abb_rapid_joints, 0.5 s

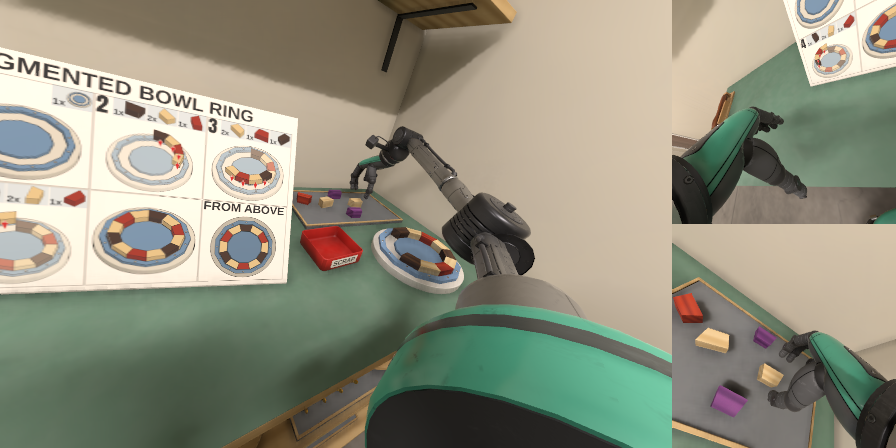R joints -50 102 84 47 89 -69 -10, 535 -720 71, -1 1 -100, 93 -38 -1, 56, tips 15 12 124, 24 82 125, 6 83 125, -10 40 66, -21 39 59. L joints 95 51 -41 137 72 -115 69, 434 148 125, 1 0 -100, -100 0 -1, 96, tips 15 12 123, 21 -106 124, 4 -106 125, -13 -107 122, -28 -104 102. Torso joints 112. Base. Head -52 18. Camera 200 -74 315, 45 -75 -48, -75 -61 25
T_ROB_R: MoveAbsJ [-50.0,101.6,84.3,47.1,89.1,-68.8,-10.5], vmax, fine, tool0;
T_ROB_R: g_MoveTo 55.7;
T_ROB_R: Set_thumb [14.7,11.6,124.3];
T_ROB_R: Set_index [24.1,82.1,125.1];
T_ROB_R: Set_middle [5.9,82.5,125.5];
T_ROB_R: Set_ring [-9.5,40.1,65.7];
T_ROB_R: Set_little [-21.2,39.0,59.4];
T_ROB_L: MoveAbsJ [94.6,50.7,-40.7,137.0,72.4,-114.7,69.1], vmax, fine, tool0;
T_ROB_L: g_MoveTo 96.0;
T_ROB_L: Set_thumb [15.1,12.0,123.1];
T_ROB_L: Set_index [21.1,-105.7,124.2];
T_ROB_L: Set_middle [4.0,-106.2,125.3];
T_ROB_L: Set_ring [-12.5,-106.9,121.5];
T_ROB_L: Set_little [-28.1,-104.4,102.2];
Set_torso [112.2];
Set_base [0.0,0.0,0.0];
Set_head [-52.3,18.1];

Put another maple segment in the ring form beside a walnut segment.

T_ROB_R: MoveAbsJ [-50.5,101.8,83.5,46.2,90.6,-67.1,-11.7], vmax, fine, tool0;
T_ROB_R: Set_middle [5.9,82.6,124.6];
T_ROB_R: Set_ring [-9.6,40.2,65.1];
T_ROB_R: Set_little [-21.0,39.0,59.2];
T_ROB_L: MoveAbsJ [94.5,50.7,-40.8,137.0,72.4,-114.7,69.1], vmax, fine, tool0;
Set_base [-0.1,0.0,0.0];
